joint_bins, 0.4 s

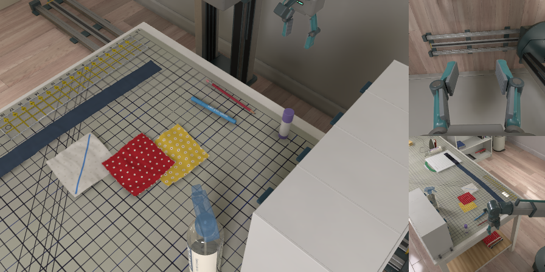R joints -67 108 119 119 0 -108 67, 307 613 1038, -1 0 -100, 0 -100 0, 56. Torso joints 564. Camera 1036 1004 1664, -43 -43 -79, -70 71 0

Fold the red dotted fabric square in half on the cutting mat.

152 122 143 143 128 134 104 58 128
